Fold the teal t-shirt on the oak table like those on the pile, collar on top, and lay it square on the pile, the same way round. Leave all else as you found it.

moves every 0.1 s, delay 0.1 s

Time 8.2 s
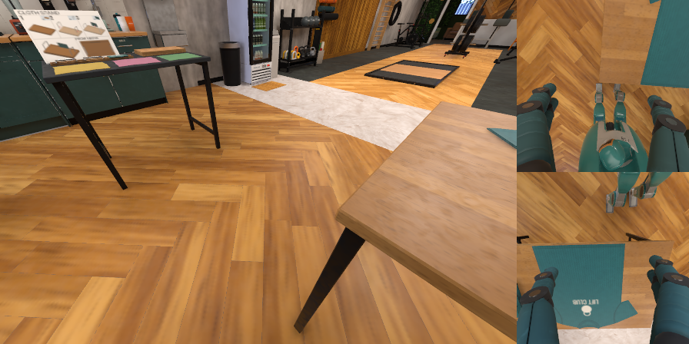C540 R591470223500600499430501572126t500425646i512574647m488574647e604440156 L555454313501600500570499428126t500575645i512426647m488426647e487426318 E546540

B483528500
B484526500
B485524500
B488520500
B490516500
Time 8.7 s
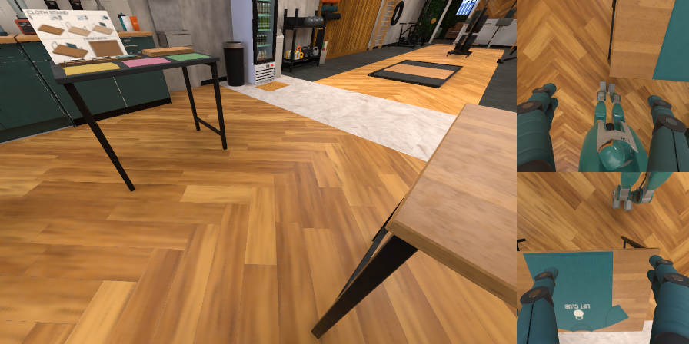C540 R591470223500600499430501572126t500425646i512574647m488574647e604440156 L555454313501600500570499428126t500575645i512426647m488426647e487426318 E546540

B492512500
B495508500
B498504500
B499502500
B500502498
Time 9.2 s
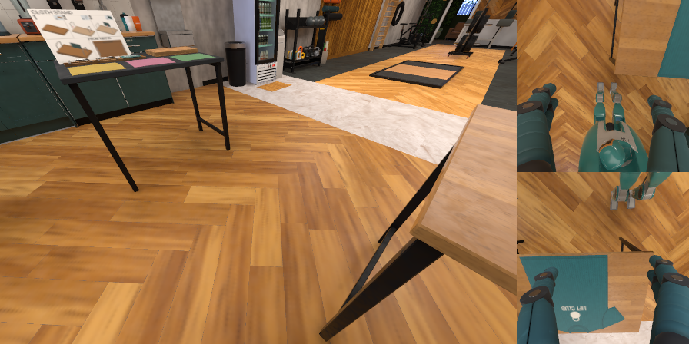C540 R591470223500600499430501572126t500425646i512574647m488574647e604440156 L555453313501600500570499428126t500575645i512426647m488426647e487426318 E546540

B500503496
B500506493
B500508491
B500510488
B500511486
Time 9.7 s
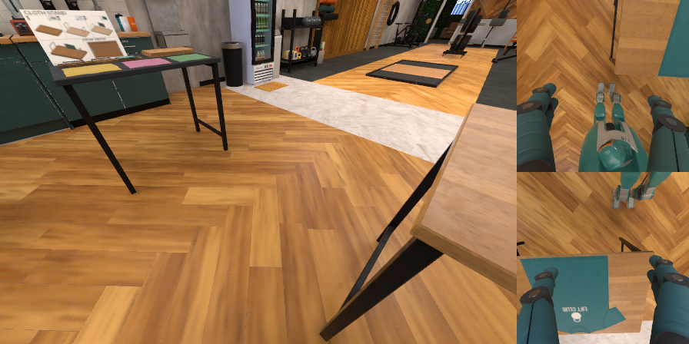C540 R591470223500600499430501572126t500425646i512574647m488574647e604440156 L555453313501600500570499428126t500575645i512426647m488426647e486426318 E546540

B500513484
B500515482
B500517480
B501519478
B501520476
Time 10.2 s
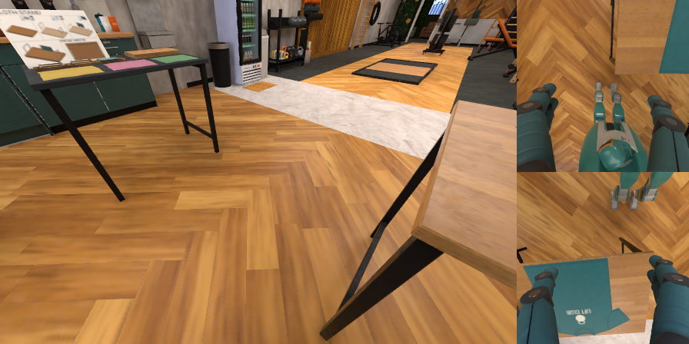C540 R591470223500600499430501572126t500425646i512574647m488574647e604440156 L555454313501600500570499428126t500575645i512426647m488426647e486426318 E546540

B500521474
B500523471
B501525470
B501527468
B501528467
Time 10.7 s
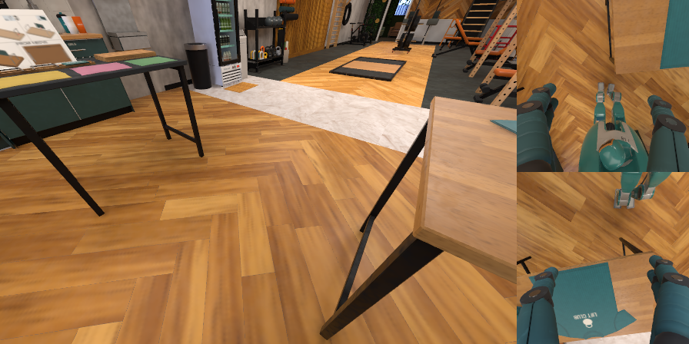C540 R591470223500600500430501572126t500425646i512574647m488574647e604440156 L555453313501600500570499428126t500575645i512426647m488426647e487426318 E546540

B501529465
B501530463
B501531461
B501533460
B501534459
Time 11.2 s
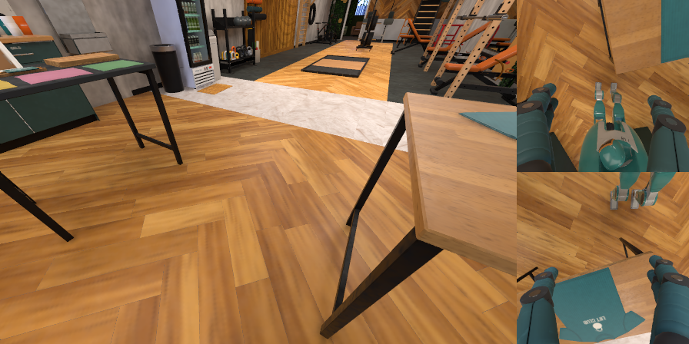C540 R591470223500600499430501572126t500425646i512574647m488574647e604440156 L555453313501600500570499428126t500575645i512426647m488426647e487426318 E546540

B501535458
B502536457
B502537456
B502537455
B501538454
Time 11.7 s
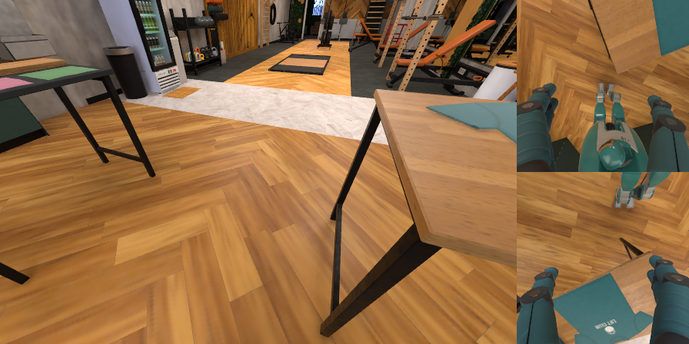C540 R591470223500600499430501572126t500425646i512574647m488574647e604440156 L555453313501600500570499428126t500575645i512426647m488426647e487426318 E546540

B501538453
B502539452
B502540452
B502540452
B502540452
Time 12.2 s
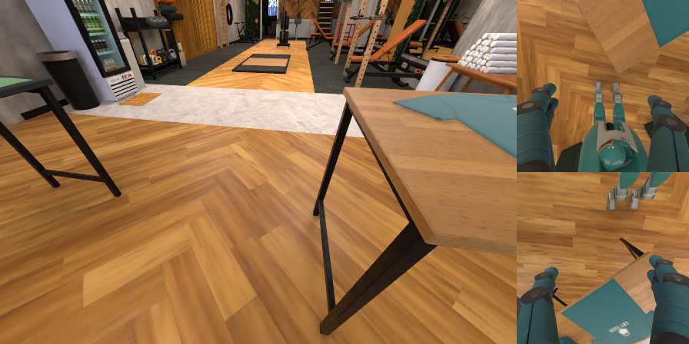C540 R591470223500600500430501572126t500425646i512574647m488574647e604440156 L555453313501600500570499428126t500575645i512426647m488426647e487426318 E546540

B502540451
B502540451
B502540451
B501540452
B501540452
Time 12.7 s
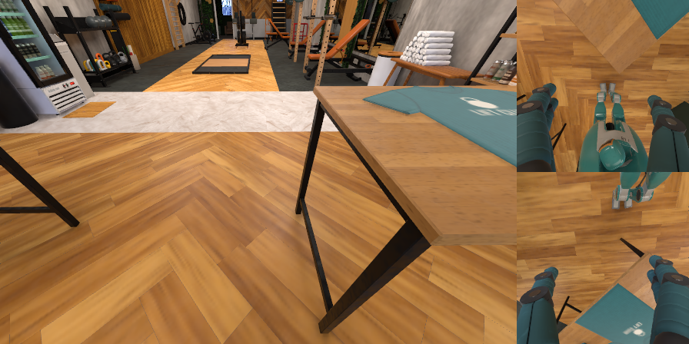C540 R591470223500600499430501572126t500425646i512574647m488574647e604440156 L555453313501600500570499428126t500575645i512426647m488426647e487426318 E546540

B502540452
B502539453
B502539453
B502538453
B501537455
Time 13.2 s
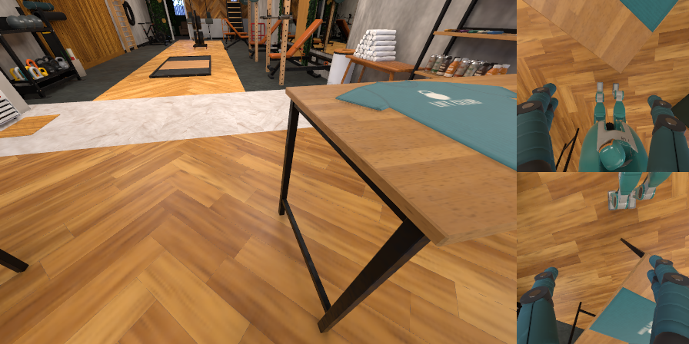C540 R591470223500600499430501572126t500425646i512574647m488574647e604440156 L555454313501600500570499428126t500575645i512426647m488426647e487426318 E546540

B501536456
B501536457
B502535458
B502534459
B501533460
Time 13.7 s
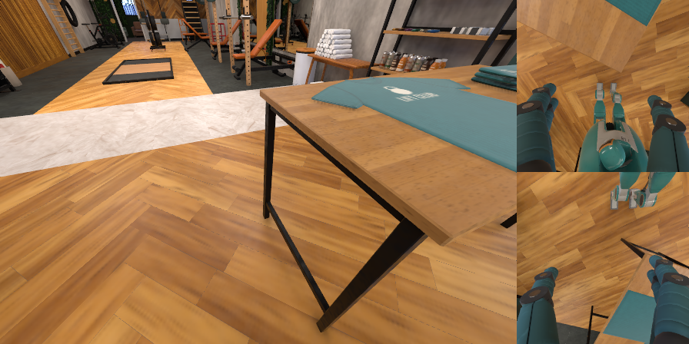C540 R591470223500600499430501572126t500425646i512574647m488574647e604440156 L555453313501600500570499428126t500575645i512426647m488426647e487426318 E546540

B501531461
B501530464
B501529465
B501528466
B501526468
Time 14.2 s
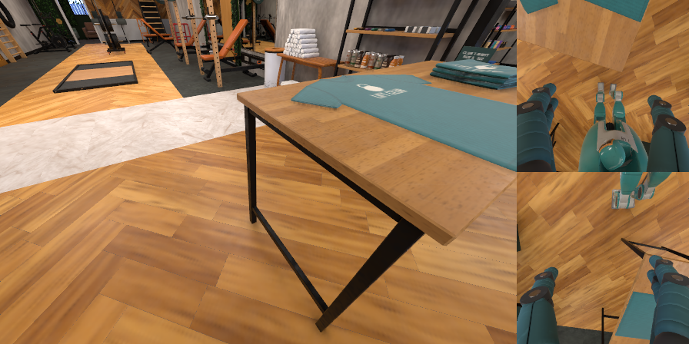C540 R591470223500600499430501572126t500425646i512574647m488574647e604440156 L555453313501600500570499428126t500575645i512426647m488426647e487426318 E546540

B500525470
B500523472
B501521474
B501520476
B500519478
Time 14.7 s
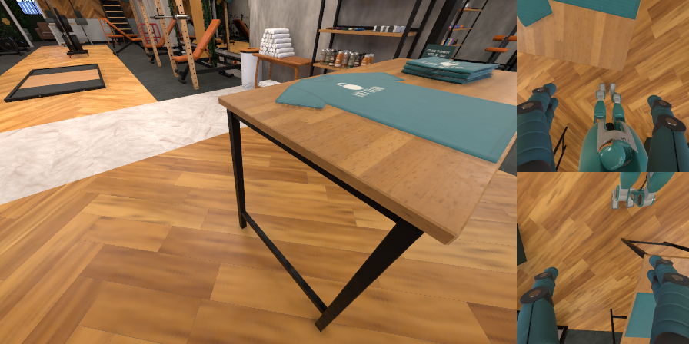C540 R591470223500600499430501572126t500425646i512574647m488574647e604440156 L555453313501600500570499428126t500575645i512426647m488426647e487426318 E546540

B500517480
B500515482
B500513484
B500511486
B500509489
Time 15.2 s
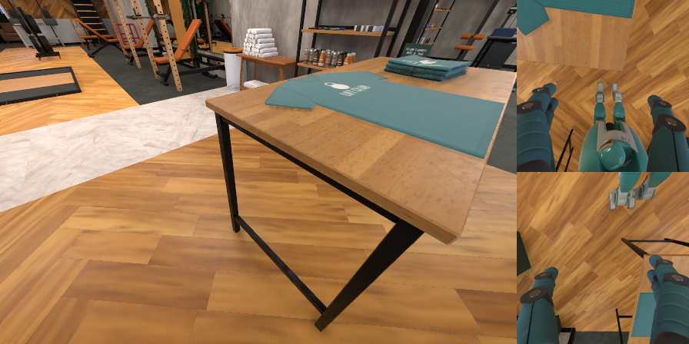C540 R591470223500600499430501572126t500425646i512574647m488574647e604440156 L555453313501600500570499428126t500575645i512426647m488426647e487426318 E546540

B500507491
B500506493
B500504496
hold
B500501499
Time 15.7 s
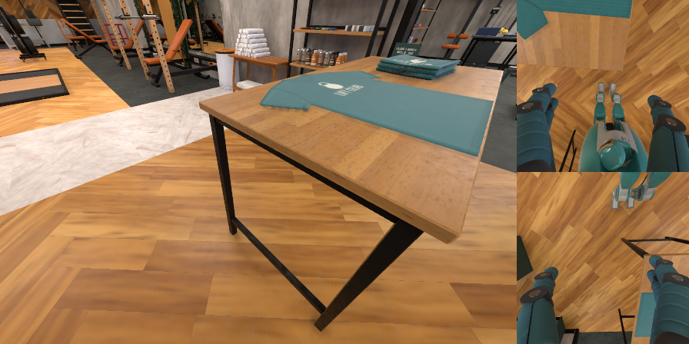C540 R591470223500600499430501572126t500425646i512574647m488574647e604440156 L555454313501600500570499428126t500575645i512426647m488426647e487426318 E546540

B500504499
B500509500
B500513500
B500517500
B500521500
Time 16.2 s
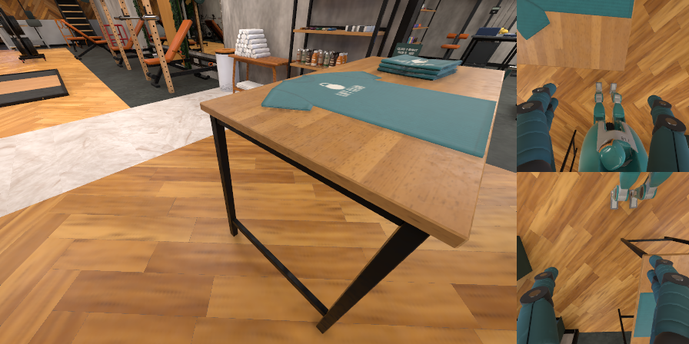C540 R591470223500600499430501572126t500425646i512574647m488574647e604440156 L555454313501600500570499428126t500575645i512426647m488426647e486426318 E546540

B500524500
B500527500
B500530500
B500532500
B500534499
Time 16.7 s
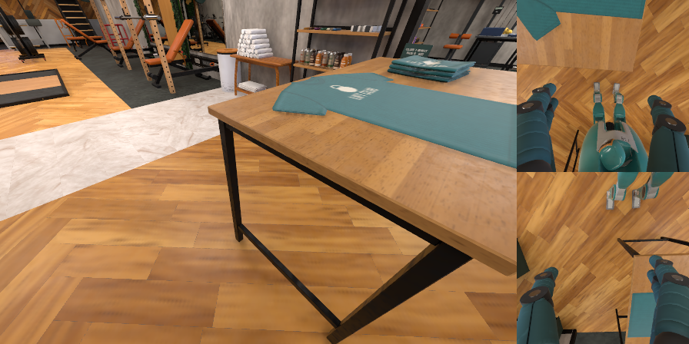C540 R591470223500600499430501572126t500425646i512574647m488574647e604440156 L555454313501600500570499428126t500575645i512426647m488426647e486426318 E546540

B500536499
B500537500
B500537500
B500537500
B500537500
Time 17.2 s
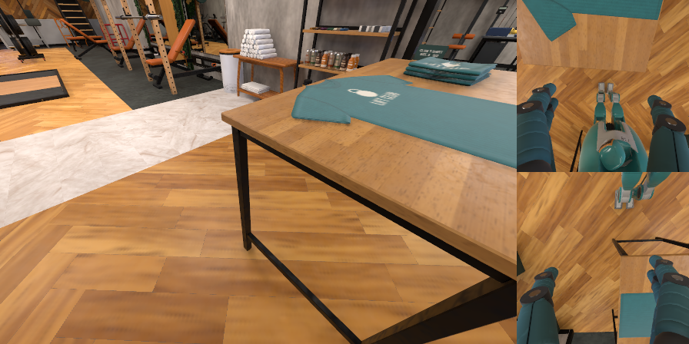C540 R591470223500600499430501572126t500425646i512574647m488574647e604440156 L555454313501600500570499428126t500575645i512426647m488426647e487426318 E546540

B500537500
B501536499
B501533499
B500531500
B499529500
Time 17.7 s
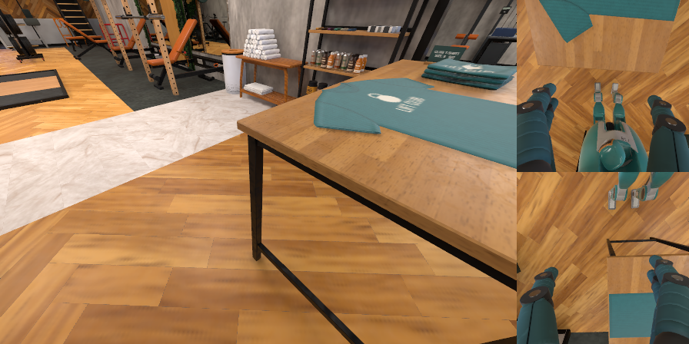C540 R591470223500600499430501572126t500425646i512574647m488574647e604440156 L555454313501600499570499428126t500575645i512426647m488426647e487426317 E546540

B500526500
B500523500
B500520500
B500516500
B500511500
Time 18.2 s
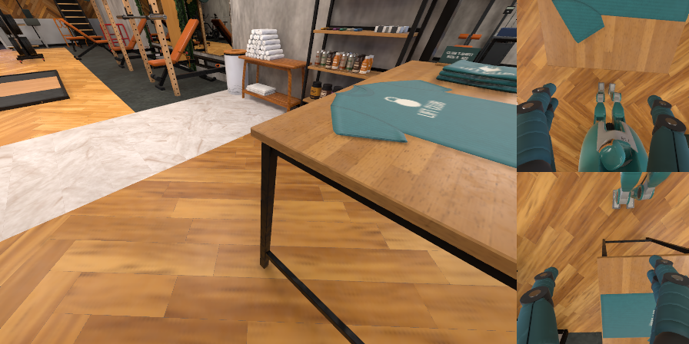C540 R591470223500600499430501572126t500425646i512574647m488574647e604440156 L555454313501600499570499428126t500575645i512426647m488426647e487426318 E546540

B500507500
B500504500
hold
hold
E499500
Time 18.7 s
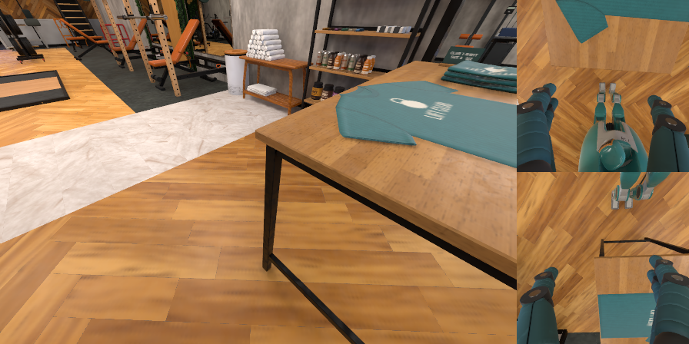C540 R591470223500600499430501572126t500425646i512574647m488574647e604440156 L555454313501600500570499428126t500575645i512426647m488426647e487426318 E546540

E488498
E462492
E428485
E398478
E379474
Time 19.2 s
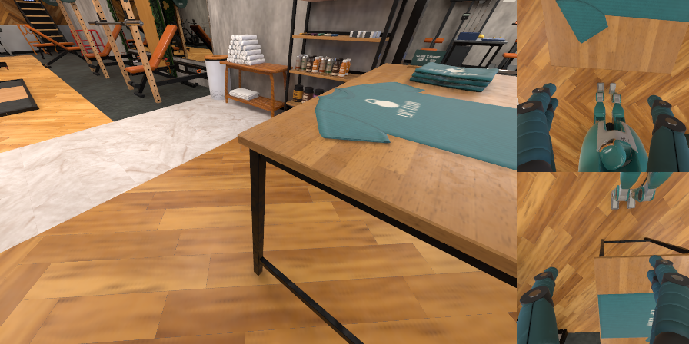C538 R591470235500600499421501562126t500425646i512574647m488574647e613441170 L543454319501600500579499438126t500575645i512426647m488426647e475426315 E538538

E377473
E392476
E422483
hold
hold
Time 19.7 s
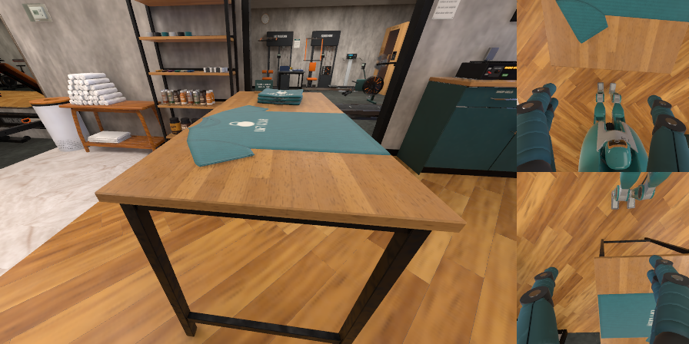C531 R572473284501600500400501506126t500425646i512574647m488574647e626444243 L485457326501600500600499493126t500575645i512426647m488426647e431429284 E504531

hold
hold
hold
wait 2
B502500500
B511501500
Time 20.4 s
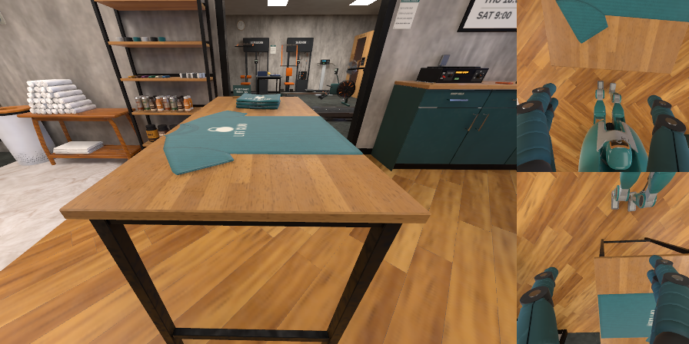C530 R568473289501600500400501500126t500425646i512574647m488574647e625444251 L479457325501600500600499500126t500575645i512426647m488426647e428429279 E500530

B523501499
B536502498
B547502498
B554502498
B560502498
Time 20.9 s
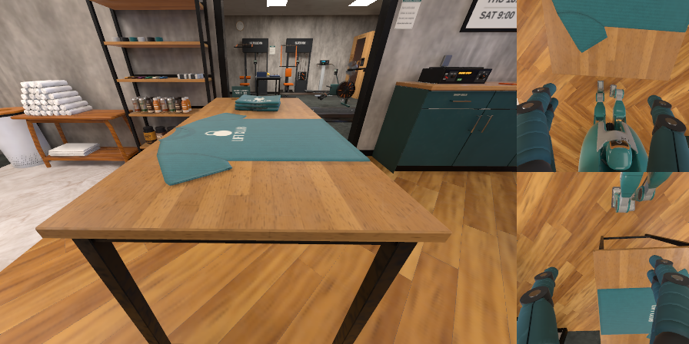C530 R568474289501600500400501500126t500425646i512574647m488574647e625444251 L479457325501600500600499500126t500575645i512426647m488426647e428429280 E500530

B562503497
B562503497
B558503498
B553502498
B545502498
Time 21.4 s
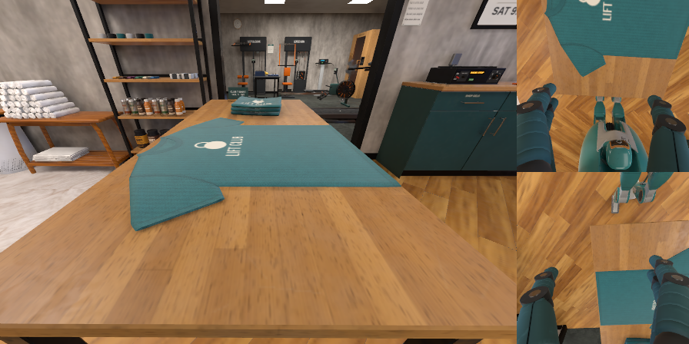C530 R568474289501600500400501500126t500425646i512574647m488574647e625444251 L479457325501600500600499500126t500575645i512426647m488426647e428429279 E500530

B535502499
B523501499
B510500499
hold
hold
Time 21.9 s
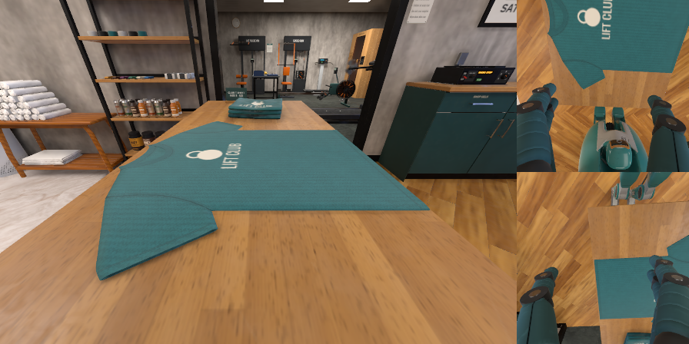C530 R568474289501600499400501500126t500425646i512574647m488574647e625444250 L479457325501600500600499500126t500575645i512426647m488426647e428429278 E500530

hold
hold
hold
hold
hold
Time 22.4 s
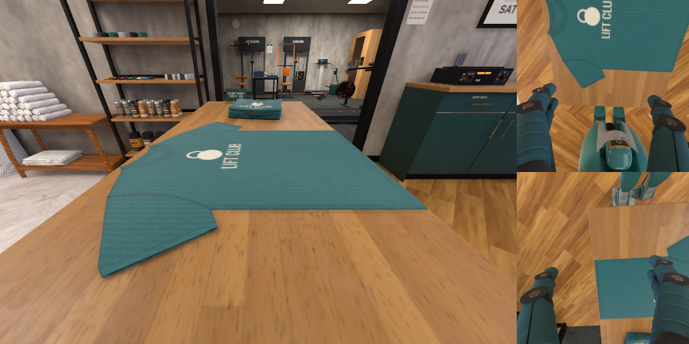C530 R568474289501600500400501500126t500425646i512574647m488574647e625444251 L479457325501600500600499500126t500575645i512426647m488426647e428429279 E500530

hold
hold
R500504505500503500500t500502500i500498500m500498500 L496505502500497500500t500497500i500503500m500503500e495498498
R501508508500506500500t500511500i500489500m500489500e500499500 L492510503500494500500t500489500i500511500m500511500e490497496
R501511510500508500500t500512500i500488500m500488500e500496498 L489513504500492500500t500488500i500512500m500512500e488497496
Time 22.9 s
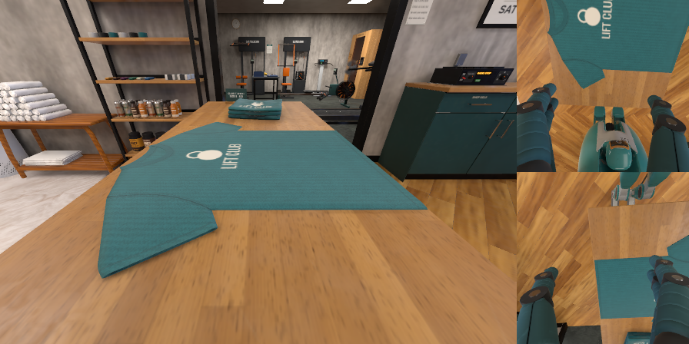C530 R568474290501600500400501502126t500426646i512573647m488573647e625444251 L478458325501600500600499502126t500574646i512427647m488427647e427429279 E500530

R501511512500510500500t500510499i500489499m500489499 L487515504500491500500t500490500i500511500m500511500e487498495
R502512514500511500500t500507499i500490499m500490499 L486517505500490500500t500492500i500511500m500511500e486501496
R502514515500511500500t500506500i500489500m500489500 L486518505500489500500t500494500i500511500m500511500e486505498
R502517516500511500500t500506500i500488500m500488500 L484521506500488500500t500494500i500511500m500511500
R502516516501512500500t500506500i500487500m500487500 L483520506500487500500t500494500i500511500m500511500
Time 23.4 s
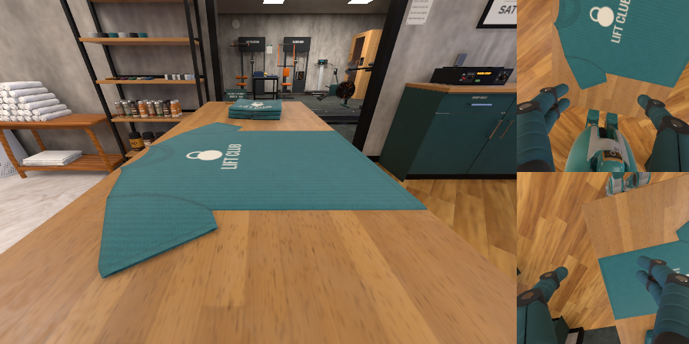C530 R569481296501600499402501520097t500441645i512555646m488555646e625445253 L471467328501600500598499520096t500559646i512445647m488445647e420429277 E500530

R502516517501514500500t500507500i500488500m500488500 L482522506500486500500t500493500i500511500m500511500
R502517518500514501500t500508500i500488500m500488500 L482523506500486500500t500492500i500511500m500511500
R502519519500514501500t500509500i500488500m500488500 L481524507500486501500t500492500i500512500m500512500
R502520520500515500500t500509500i500495500m500495500 L480525507500486501500t500491500i500510500m500510500
R502520520500516500500t500509500i500495500m500495500 L479526507500485500500t500491500i500505500m500505500
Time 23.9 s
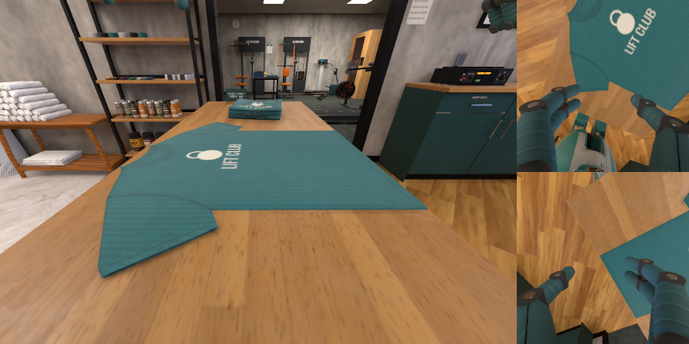C530 R570491306500600499410500544068t500451646i512537647m488537647e623449256 L461479331501600500590499544070t500548646i512461647m488461647e412435277 E500530

R502520520501516500500t500509500 L479526507500484500500t500491500i500503500m500503500
R502520521501516500500t500501500i500499500m500499500 L479526507500484500500t500490500
R503520521500516500500t500506499i500494499m500494499 L479527507500484500500t500496499i500506499m500506499
R503521521500516500500t500503500i500499500m500499500 L478527508501484500500t500497500i500501500m500501500
R502521522500516500500t500505500 L478527508501484501500t500495499i500503499m500503499
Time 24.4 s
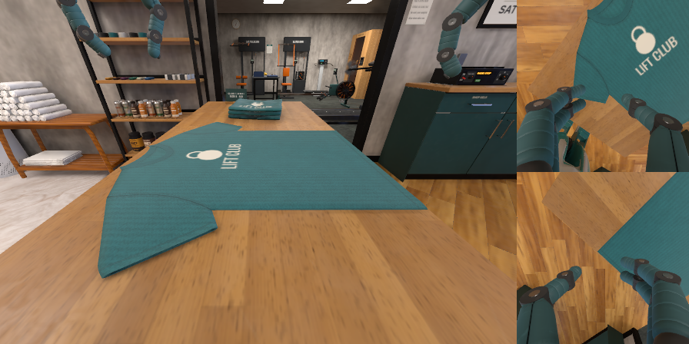C530 R572502317500600499428501569054t500461645i512532646m488532646e620454262 L450494335501600500572500569050t500535646i512468647m488468647e405441276 E500530

R502520522501516500500i500499500m500499500 L479527507500483501500t500497500i500498500m500498500
R503521521501516500500t500510499i500493499m500493499 L479527507500484500500
R502520520500516500500t500502500i500501500m500501500 L480526507500485500500
R502519519500516500500 L480525507500485500500i500499500m500499500
R502519519500515500500 L480524507500485500500
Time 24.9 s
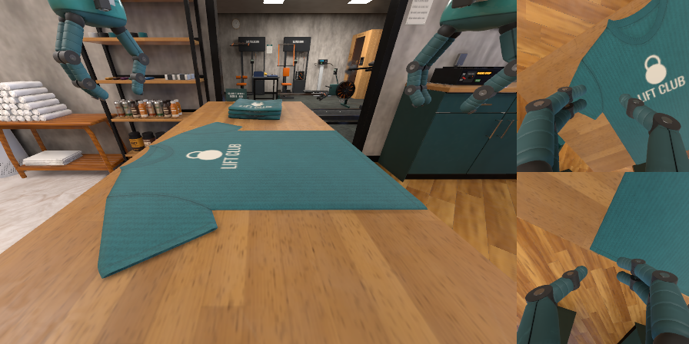C530 R573513329500600499452501588041t500470645i512528646m488528646e615460268 L438508339500600500548500588047t500532646i512468646m488468646e400448275 E500530

R502519519501514500500 L481524506500486500500
R502517517501513500500 L482522506500487500500
R502516517500513500500 L483521506501487501500
R502515516500512500500 L485520505501488501500
R502515514500511500500 L485519505500489500500
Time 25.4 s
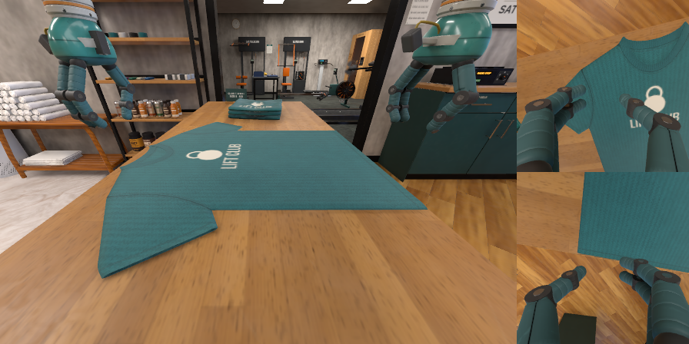C530 R574523338500600499477501597047t500467645i512532646m488532646e609465273 L428521343500600500523500597047t500532646i512468646m488468646e398454275 E500530

R502513513501510500500 L486517504500490500500
R501512513501509500500 L488515504500490500500
R501511511500509500500 L490514504500491500500
R501510509500507500500 L491512503500493500500
R501506505500504500500 L494507502
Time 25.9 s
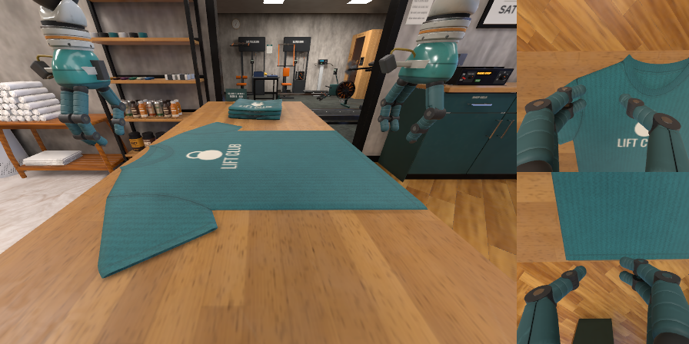C530 R575531345500600500496500600047t500467645i512532646m488532646e604469277 L421530345500600500504500600047t500532646i512468646m488468646e398459276 E500530

hold
R500499500
hold
hold
hold
R500505500 L501505500
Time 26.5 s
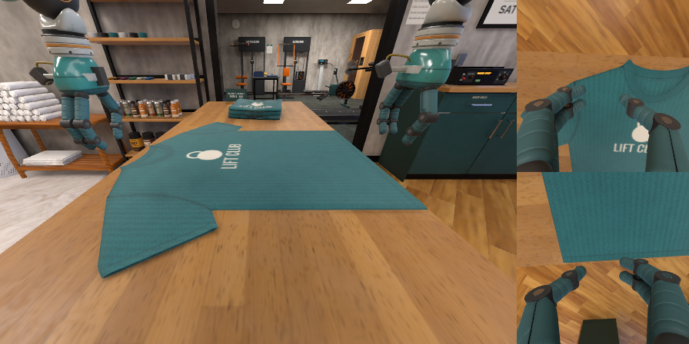C530 R575532347500600500500500600047t500467645i512532646m488532646e602470278 L419532346500600500500500600047t500532646i512468646m488468646e398461276 E500530

R501510500 L502509500
R501514500 L502514500
R501515500 L502515500
R501518500 L502518499
R502519500 L503518500
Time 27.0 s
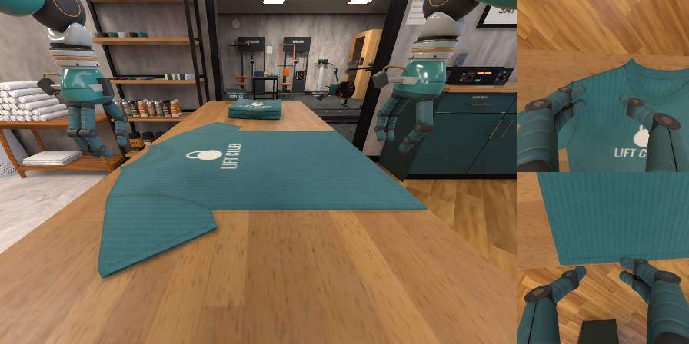C530 R575538347500600499500501600047t500467645i512532646m488532646e602473278 L420537346500600500500500600047t500532646i512468646m488468646e398463276 E500530

R502519500 L503519500
R502519500 L502519500
R501518500 L502517500
R501517500 L502516500
R501514500 L502514500
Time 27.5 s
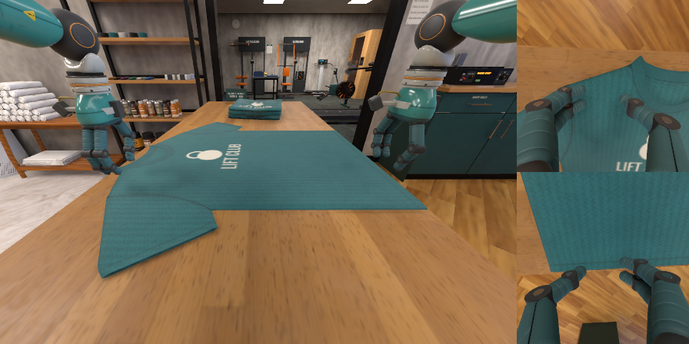C530 R576548347500600499500501600047t500467645i512532646m488532646e601478278 L422547346500600500500500600047t500532646i512468646m488468646e400469278 E500530

R501511500 L502511500
R500506500
L500502499
hold
hold
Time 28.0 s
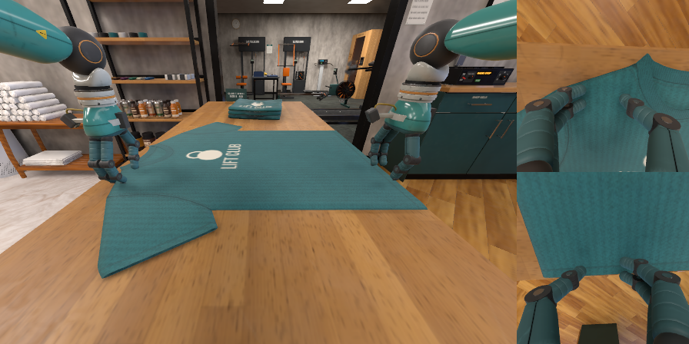C530 R576553346500600500500500600047t500467645i512532646m488532646e601480277 L423552346500600500500500600047t500532646i512468646m488468646e401471278 E500530

R500502500 L500502500
R500504500 L500504500
R500505500 L500505500
R500505500 L500505501
R500505500 L500504501
